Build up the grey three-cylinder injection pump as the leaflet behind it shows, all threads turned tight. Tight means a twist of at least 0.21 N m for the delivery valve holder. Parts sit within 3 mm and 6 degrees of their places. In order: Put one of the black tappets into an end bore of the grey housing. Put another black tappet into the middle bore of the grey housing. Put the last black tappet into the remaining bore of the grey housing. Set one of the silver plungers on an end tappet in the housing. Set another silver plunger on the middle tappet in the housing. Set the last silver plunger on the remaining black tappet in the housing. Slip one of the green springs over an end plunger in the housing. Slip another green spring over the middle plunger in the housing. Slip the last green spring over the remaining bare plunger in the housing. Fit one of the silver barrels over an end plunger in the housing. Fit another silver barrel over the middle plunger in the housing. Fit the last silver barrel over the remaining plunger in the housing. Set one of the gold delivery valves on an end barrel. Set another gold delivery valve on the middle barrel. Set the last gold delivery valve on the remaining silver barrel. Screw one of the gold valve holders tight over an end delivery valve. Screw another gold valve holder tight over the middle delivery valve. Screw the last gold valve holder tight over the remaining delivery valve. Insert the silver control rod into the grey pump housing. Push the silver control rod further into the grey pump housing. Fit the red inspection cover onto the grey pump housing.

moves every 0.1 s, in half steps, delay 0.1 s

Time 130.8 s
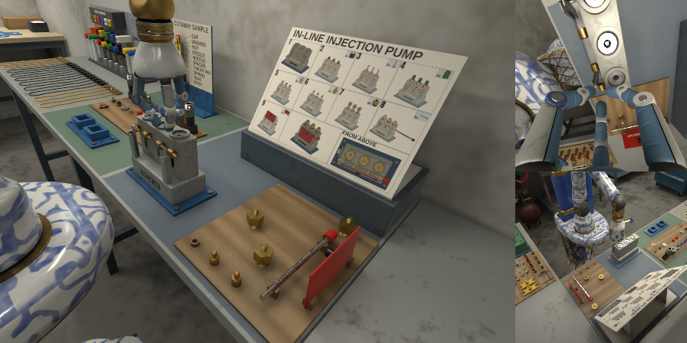C533 R461561380500600501600500495020t500482647i515509646m484509647e416458325

R548540419
R548542419
R548542421
R550544421
R547546423
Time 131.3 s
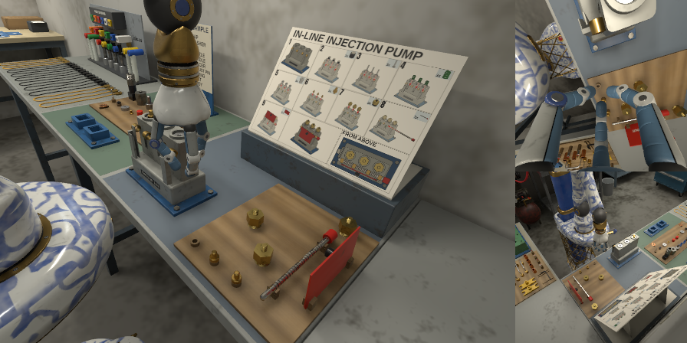C533 R475572358499600501600501495020t500482647i515509646m484509647e420458326

R547550424
R542560431
R536570444
R523564465
R509548484
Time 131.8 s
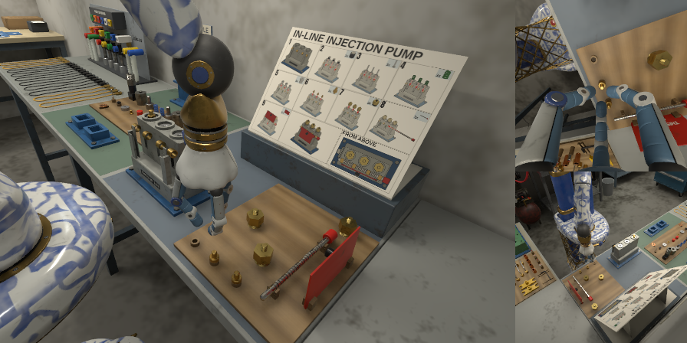C533 R486588339499600501600501495020t500482647i515509646m484509647e434463336

R501526496
R500510500
R500502500
R500500500
hold
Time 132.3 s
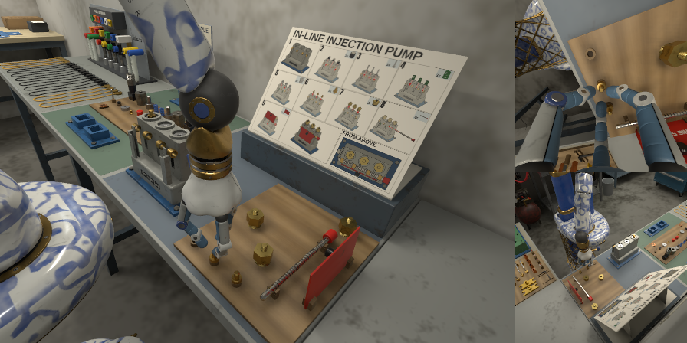C533 R488595336500600500600500495020t500482647i515509646m484509647e441465339

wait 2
R500512500
R503524499
R502526501
R500522500
R498512499
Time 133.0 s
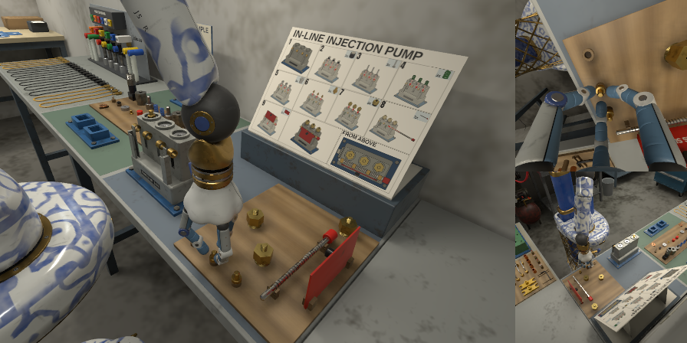C533 R488600336500600500600500495020t500482647i515509646m484509647e445467340

hold
hold
Rt500503500i498499500m503498500
Rt500505500i496498500m505497500
Rt500505500i496498500m505497500
Rt500505500i496497500m505497499
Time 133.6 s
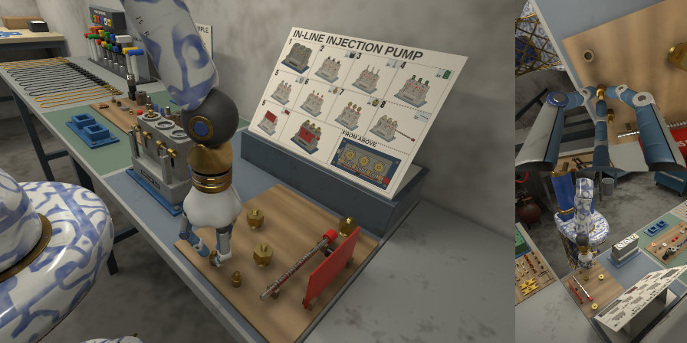C533 R488601336500600500600500495015t500485647i514508647m487508647e446468340

Rt500505500i496497500m505497499
Rt500505500i496497500m505497500
Rt500502498i497499498m503498498
Rt500505496i493496495m507496495
Rt500507496i491495494m509494494
